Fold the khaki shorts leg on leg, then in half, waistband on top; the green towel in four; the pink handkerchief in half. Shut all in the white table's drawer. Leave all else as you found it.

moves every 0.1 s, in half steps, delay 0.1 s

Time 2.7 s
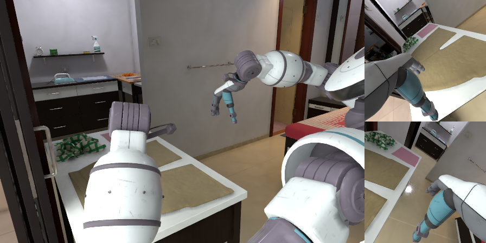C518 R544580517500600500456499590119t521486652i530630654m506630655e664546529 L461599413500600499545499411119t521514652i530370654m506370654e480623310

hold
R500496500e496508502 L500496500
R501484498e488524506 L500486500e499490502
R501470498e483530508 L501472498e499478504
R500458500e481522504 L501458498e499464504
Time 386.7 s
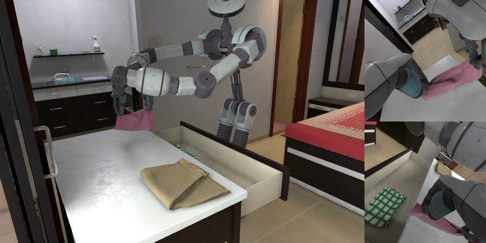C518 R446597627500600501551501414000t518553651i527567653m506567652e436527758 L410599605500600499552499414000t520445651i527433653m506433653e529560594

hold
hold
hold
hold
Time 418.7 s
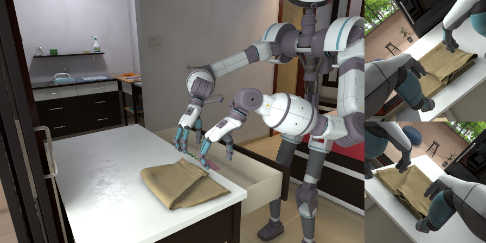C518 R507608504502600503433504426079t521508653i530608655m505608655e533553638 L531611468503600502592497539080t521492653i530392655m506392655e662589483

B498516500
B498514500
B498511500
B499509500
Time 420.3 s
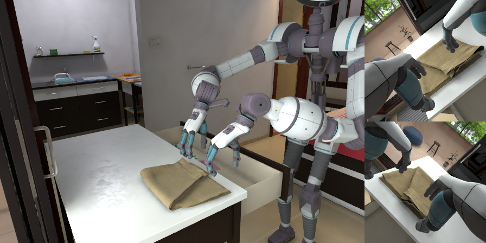C518 R511612498502600504433504426079t521508653i530608655m505608655e540555631 L535615462503600502592496539080t521492653i530392655m506392655e667590477

R482536498 L481542499
R484536499 L480542501
R484536499 L483540500
R486530500 L486534500
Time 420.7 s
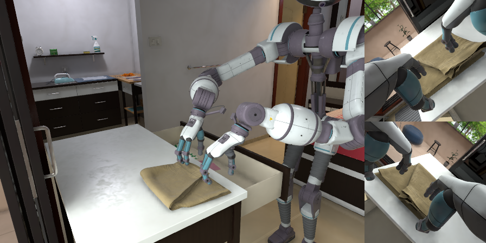C518 R507619498502600503433504426079t521508653i530608655m505608655e541557630 L531624461504600502592496539080t521492653i530392655m506392655e665591480

R488522499 L489524498499502502500
R496510499497500501500 L494512501
hold
hold
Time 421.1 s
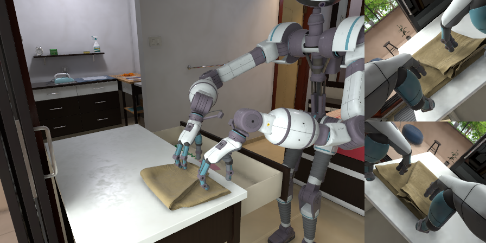C518 R505623498502600503433504426079t521508653i530608655m505608655e542559629 L529628461503600501592497538080t521492653i530392655m506392655e664592481

R500500500 L500500500
hold
hold
hold
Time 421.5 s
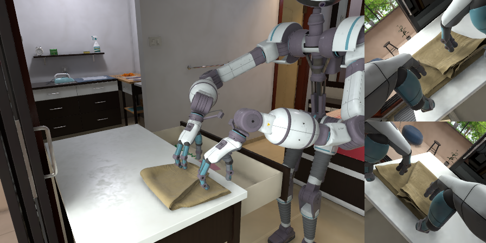C518 R505623498502600502433503426079t521508653i530608655m505608655e543560629 L529628461503600501592497538080t521492653i530392655m506392655e664592481

R500502500 L500502500
R500506500 L500506500
R500510500 L500510500
R500510500 L500510500
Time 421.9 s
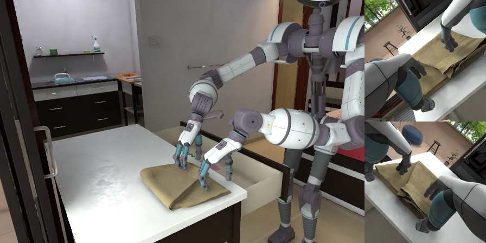C518 R505624498502600502433503426079t521508653i530608655m505608655e543560629 L529629461503600501592497538080t521492653i530392655m506392655e664592482

R500510500 L500510500
R502510501 L500508500
R502510501 L500510500
R500508500 L500508500
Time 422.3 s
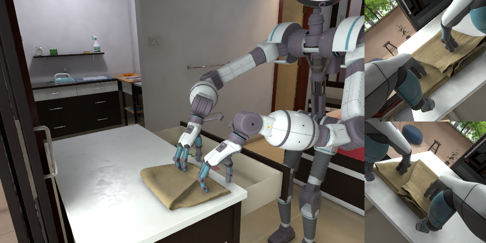C518 R505626498502600502433503426079t521508653i530608655m505608655e543561629 L529630461503600501592497538080t521492653i530392655m506392654e664593482

R500508500 L502510501
R500510500 L502510501
R500510500
R498510499m501500500 L500510500
